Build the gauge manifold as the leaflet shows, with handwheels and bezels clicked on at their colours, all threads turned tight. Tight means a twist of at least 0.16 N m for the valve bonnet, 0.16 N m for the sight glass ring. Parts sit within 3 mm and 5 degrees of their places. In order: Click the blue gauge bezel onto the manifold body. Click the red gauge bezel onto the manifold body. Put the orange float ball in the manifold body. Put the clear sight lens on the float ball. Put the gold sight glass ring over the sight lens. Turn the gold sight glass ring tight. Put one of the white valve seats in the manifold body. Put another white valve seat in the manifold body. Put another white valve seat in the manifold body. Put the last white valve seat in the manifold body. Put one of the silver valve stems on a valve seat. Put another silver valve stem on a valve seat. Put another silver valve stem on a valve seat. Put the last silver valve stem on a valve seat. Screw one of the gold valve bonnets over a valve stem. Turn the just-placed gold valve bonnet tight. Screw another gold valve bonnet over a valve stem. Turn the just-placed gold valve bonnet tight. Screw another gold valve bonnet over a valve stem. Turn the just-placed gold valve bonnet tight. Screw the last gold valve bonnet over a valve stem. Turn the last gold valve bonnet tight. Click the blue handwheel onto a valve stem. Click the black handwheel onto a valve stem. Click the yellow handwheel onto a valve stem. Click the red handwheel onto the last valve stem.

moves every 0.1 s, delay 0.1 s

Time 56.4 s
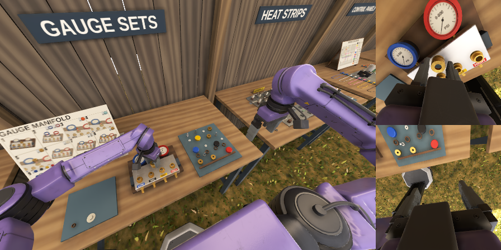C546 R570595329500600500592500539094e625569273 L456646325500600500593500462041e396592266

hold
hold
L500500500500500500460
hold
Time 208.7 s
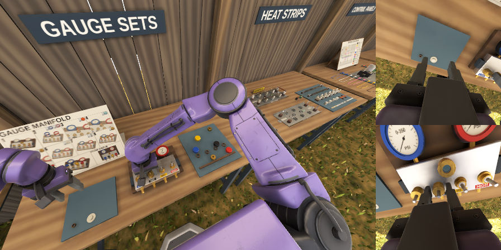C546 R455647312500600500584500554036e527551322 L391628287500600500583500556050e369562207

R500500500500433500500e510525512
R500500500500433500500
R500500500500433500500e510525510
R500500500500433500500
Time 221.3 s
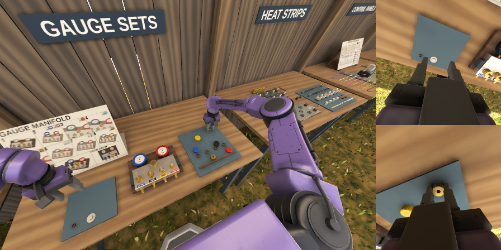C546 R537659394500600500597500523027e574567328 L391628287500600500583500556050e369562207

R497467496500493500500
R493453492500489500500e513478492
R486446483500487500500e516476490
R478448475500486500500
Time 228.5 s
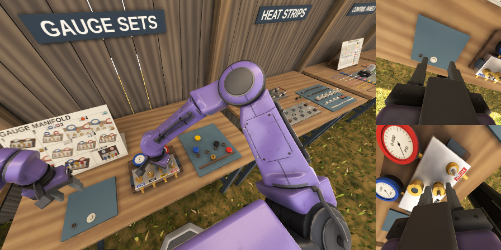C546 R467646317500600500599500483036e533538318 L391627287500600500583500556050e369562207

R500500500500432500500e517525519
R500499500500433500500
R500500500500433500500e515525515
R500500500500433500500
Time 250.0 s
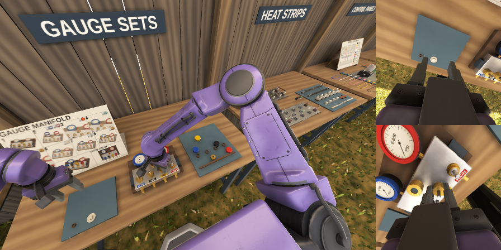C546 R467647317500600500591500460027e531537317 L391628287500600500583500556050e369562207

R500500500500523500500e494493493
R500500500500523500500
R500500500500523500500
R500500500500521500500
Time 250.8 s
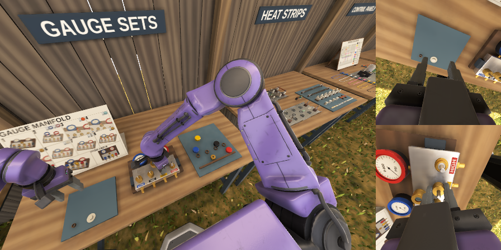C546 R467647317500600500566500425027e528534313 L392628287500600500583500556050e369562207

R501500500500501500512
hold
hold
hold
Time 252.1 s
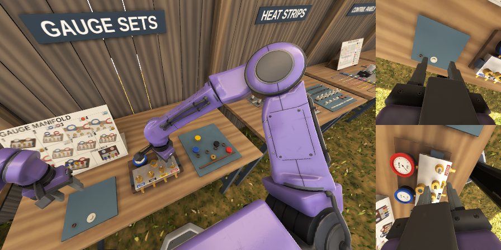C546 R478630321499600500580500440039e549527313 L392628287500600500583500556050e369562207

R553495518500477499500e557509505
R553497518500477499500e557512502
R553499518500477499500e558515499
R553501517500477499500e556518496
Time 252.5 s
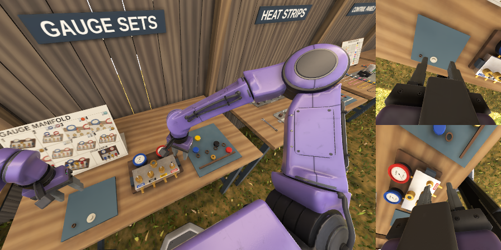C546 R496628327499600500594501465039e570530314 L391628287500600500583500556050e369562207

R553503517500477499500e556522493
R552506518500477499500e554525491
R551511518500477499500e550530490
R550516517500477499500
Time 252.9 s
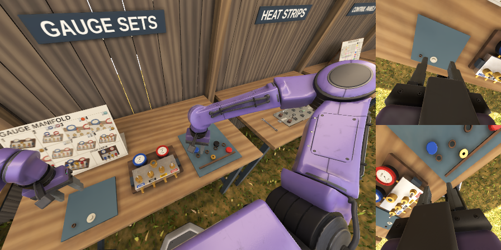C546 R514628333499600500600501492039e589539311 L391628287500600500583500556050e368562207

R547524516500477499500
R542531514500477499500
R534539511500477499500
R525544508500478499500e515529500
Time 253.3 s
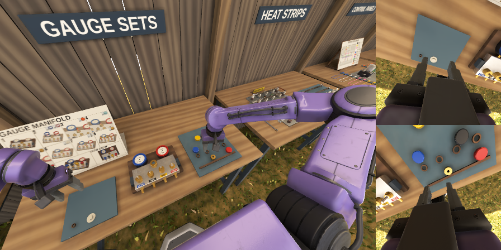C546 R529637338499600500598501520039e602551308 L391627287500600500583500556050e368562207

R516542505500482499500e505523505
R508535503500486500500
R503523501501491500500
R501514500
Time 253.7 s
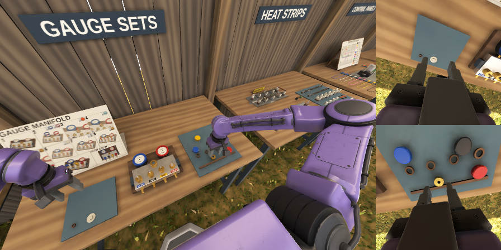C546 R535651340500600499591500540039e603557309 L391628287500600500583500556050e368562207

R500507499
R500503500
hold
hold
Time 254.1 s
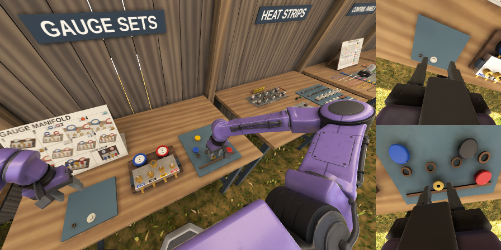C546 R535653340500600500590500543039e602558310 L391628287500600500583500556050e369562207

hold
R500506499
R500512499
R500516499
R499515500
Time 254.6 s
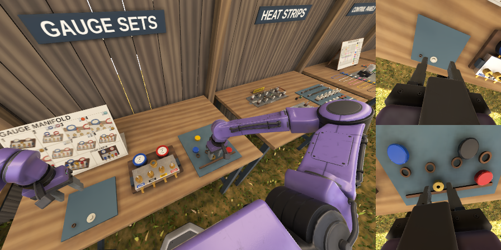C546 R535656340500600500591500542039e601558311 L391628287500600500583500556050e368562207

R500510500
R500505501
R500502500
hold
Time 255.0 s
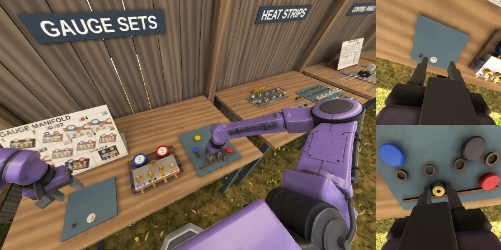C546 R535659340500600500591500543039e600558312 L391628287500600500583500556050e369562207

hold
R500500500
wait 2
R500500500500500500461
hold
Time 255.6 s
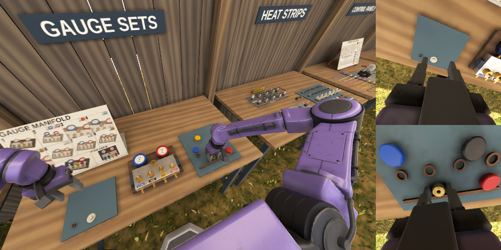C546 R535659340500600500591500542034e600558312 L391628287500600500583500556050e369562207

hold
hold
R500494500
R500483500500498500500
R496468499500495500500e509495490
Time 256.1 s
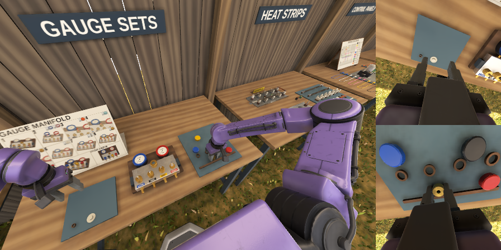C546 R535659340500600500590500543027e600558312 L391628287500600500583500556050e369562207

R490455497500490500500e507490490
R479450493500487500500e497483496
R467453489499485500500e482474505
R455462486499484499500e468470514
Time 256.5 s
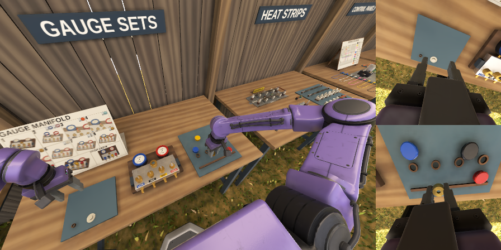C546 R530644339499600501585500553027e600553310 L391627287500600500583500556050e368562207

R446473484500484499500e456471520
R442484482500484500500
R439492481500485501500
R439498480499484501500e442487520
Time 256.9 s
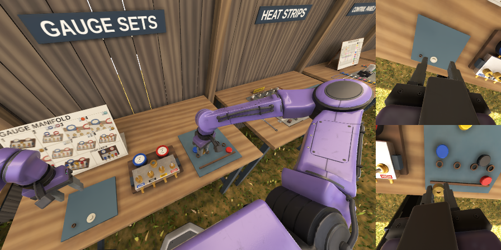C546 R512634333501600500573499568027e584543317 L392628287500600500583500556050e369562207

R438501480500485501500e441493518
R440504481500485501500e443499515
R444506483500486501500e447502512
R455509485499488501500e456506509
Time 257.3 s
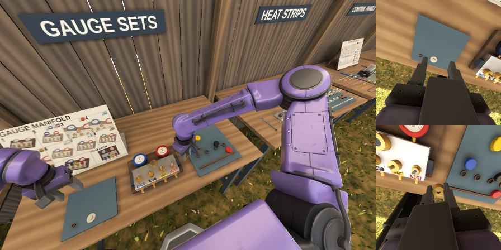C546 R491634326501600500559499580027e563541323 L392627287500600500583501556050e369562207

R467512489500491501500
R481514494500495501500
R491512498500497501500
R497508500
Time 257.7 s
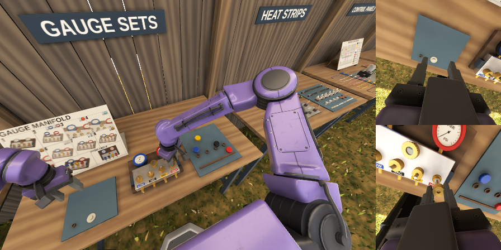C546 R480639323501600500551500586027e553543324 L392628287500600500583500556050e369562207

R500505500
hold
hold
R500501500
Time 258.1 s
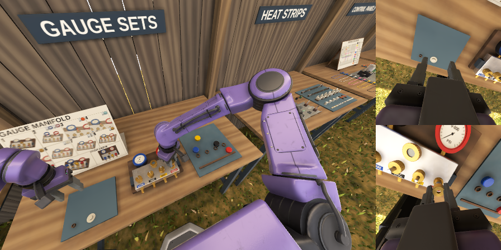C546 R480640323500600500550500587027e553544325 L391628287500600500583500556050e369562207

hold
hold
hold
R500505500
R500510500
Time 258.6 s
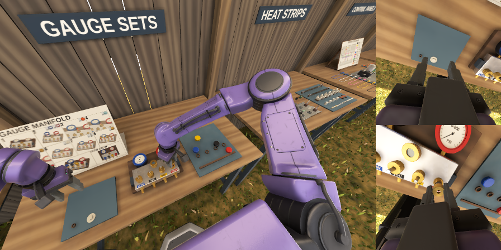C546 R480641323500600500550500587027e553544325 L391628287500600500583500556050e369562207

R500512500
R500510500
R500507500
R500506500
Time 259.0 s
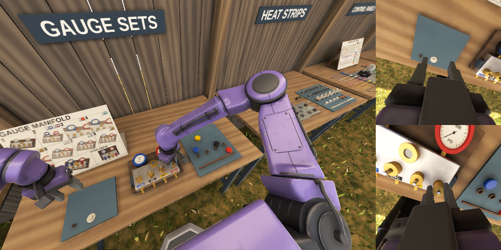C546 R480645323500600500550500587027e551546326 L392628287500600500583500556050e369562207

R500504500
hold
hold
hold
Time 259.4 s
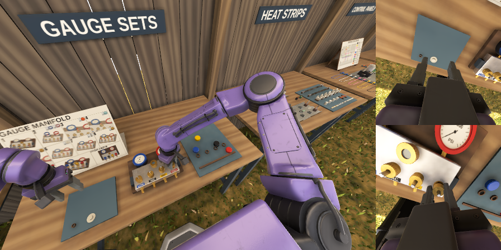C546 R480646323500600500550500587027e551546326 L391628287500600500583500556050e369562207

R500501500
R500502500
R500503500e501504502
R500503500500504500500e500503501
R500503500500523500500e496496498
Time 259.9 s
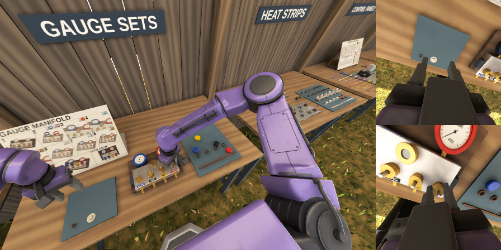C546 R480646323500600500551500586027e551547326 L391628287500600500583500556050e368562207

R500503500500545500500
R500502500500562500500e486481490
R500502500500567500500
R500502500500568500500e483479487
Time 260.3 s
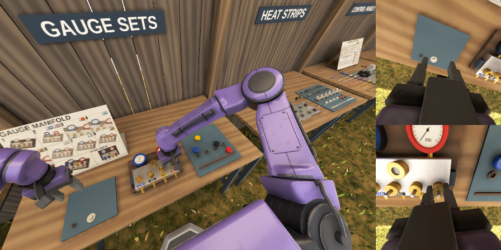C546 R480646323500600500591500541027e547541323 L391628287500600500583500556050e368562207

R500502500500568500500
R500502500500569500500e479479483
R500502500500569500500
R500502500500569500500e477480479
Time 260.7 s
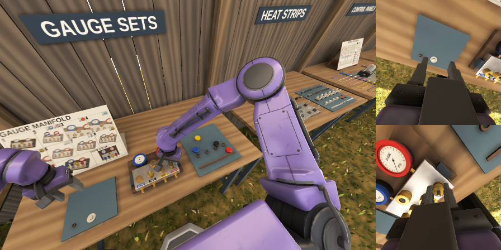C546 R479646323500600500592500461027e540534317 L391628287500600500583500556050e368562207

R500501500500565500500
R500501500500546500500
hold
hold
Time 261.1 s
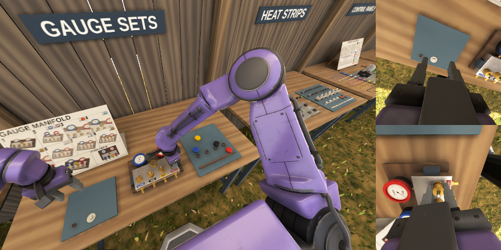C546 R480646323500600500554500416027e534528311 L392628287500600500583500556050e369562207

R500501500500501500500
hold
R500501500500500500510
hold
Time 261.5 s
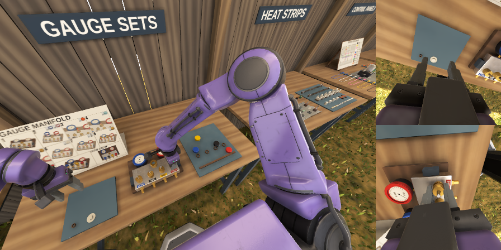C546 R480647323500600500553500415029e534528311 L391628287500600500583500556050e369562207

hold
hold
R500500500500496500500
R501500500500477500500e510508510
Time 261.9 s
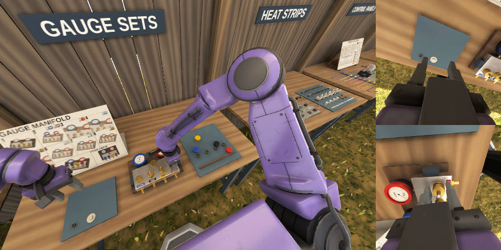C546 R480647323500600500554500416037e534528311 L391628287500600500583500556050e369562207

R500500500500455500500
R500500500500439500500e523520522
R501500501500433500500
R501500501500432500500e523523521
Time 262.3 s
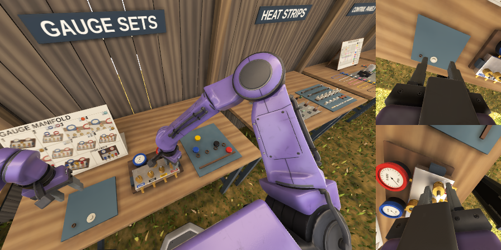C546 R480647323500600500593500463037e540534317 L391627287500600500583500556050e369562207

R500500500500432500500e521523519
R500500499500433500500
R500500500500433500500e518524515
R500500500500432500500
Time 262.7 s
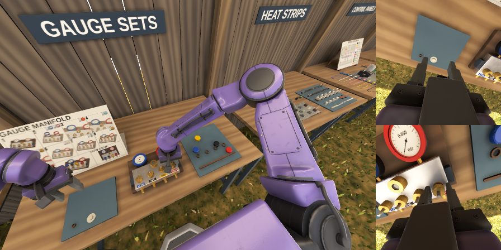C546 R480647323500600500590500543037e547542323 L391628287500600500583500556050e369562207

R500500500500432500500e516524512
R500500500500432500500
R501500500500432500500e514523509
R500500500500432500500
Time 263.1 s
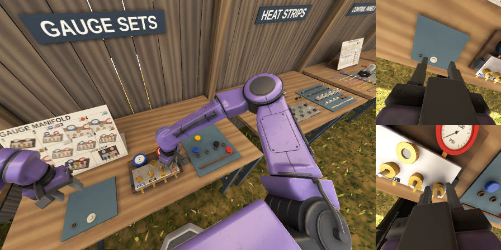C546 R480647323500600500529500596037e552550327 L391628287500600500583500556050e369562207

R500500500500432500500e511522507
R500500500500433500500
R500500500500433500500e510521506
R500500500500432500500
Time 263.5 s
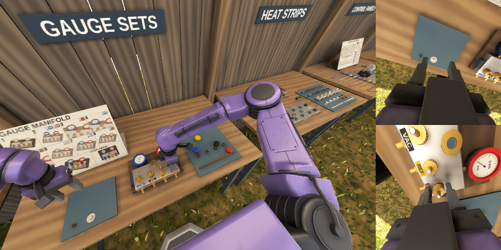C546 R480646323500600500450500587037e556557329 L391627287500600500583500556050e369562207

R500500499500432500500e507519504
R500500500500432500500
R500500499500432500500e508519503
R500500500500432501500
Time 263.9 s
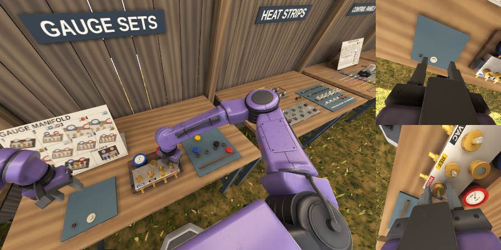C546 R480646323500600500402500522037e558563330 L391628287500600500583500556050e369562207

R500500500500432501500e507519502
R500500500500432500500
R501500500500432500500e506517501
R500500500500432500500
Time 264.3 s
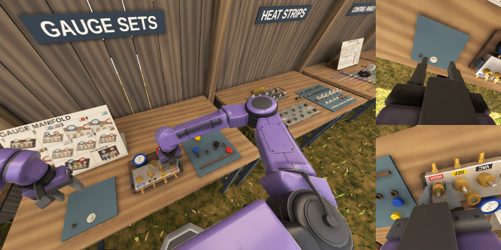C546 R480647323500600500418500443037e560569331 L391628287500600500583500556050e368562207

R500500500500432500500e505519501
R500500500500432500500 Le500500500
R501500500500436500500
R500501500500455500500
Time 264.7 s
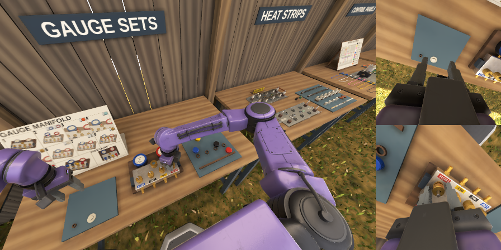C546 R480647323500600500485500401037e562576331 L391628287500600500583500556050e368562207

hold
hold
hold
hold
R501500500500500500464
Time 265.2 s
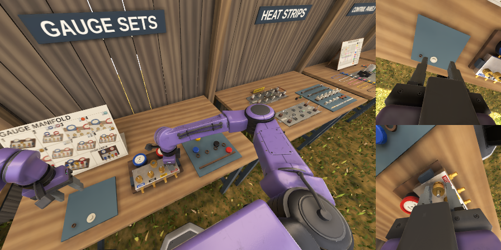C546 R480647323500600500505500400037e562576331 L392628287500600500583500556050e369562207

hold
hold
hold
R500500500500512500500
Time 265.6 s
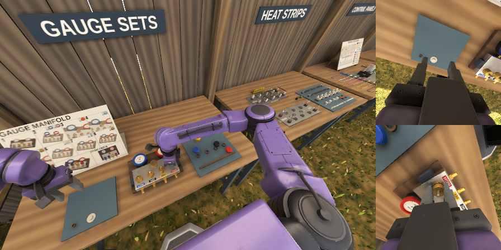C546 R480647323500600500505500400027e562576331 L392628287500600500583500556050e369562207

R500500500500534500500
R500500500500555500500e497488500
R500500500500565500500
R500500500500568500500e499488500
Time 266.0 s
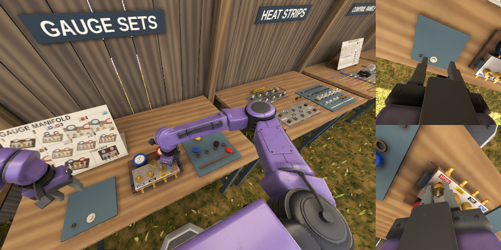C546 R480646323500600500454500411027e561572331 L391627287500600500583500556050e369562207

R500500500500568500500
R500500500500568500500
R500500500500568500500e497484499
R500500500500568500500
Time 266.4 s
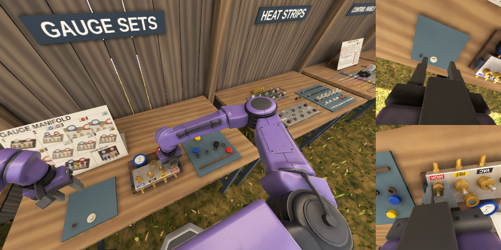C546 R479647323500600500404500473027e559567331 L391628287500600500583500556050e368562207

R500500500500568500500e496485498
R500500500500568500500
R500500500500568500500e493482497
R500500500500568500500e493483497
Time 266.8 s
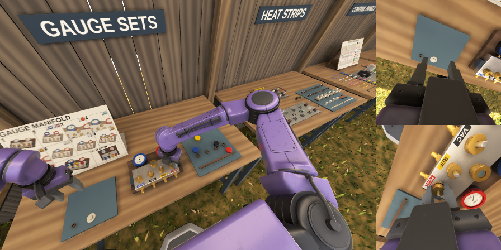C546 R480647323500600500415500553027e557561330 L391627287500600500583500556050e368562207

R500500500500568500500
R500500500500568500500e493483496
R500500500500568500500
R500500500500568499500e490481494
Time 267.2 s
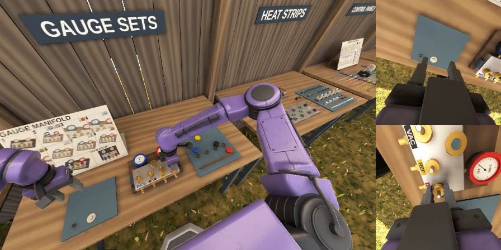C546 R480647323500600500481500598027e555555329 L391628287500600500583500556050e368562207

R500500500500568500500
R500500500500568500500e488480492
R500500500500568500500
R500500500500568499500e486479491
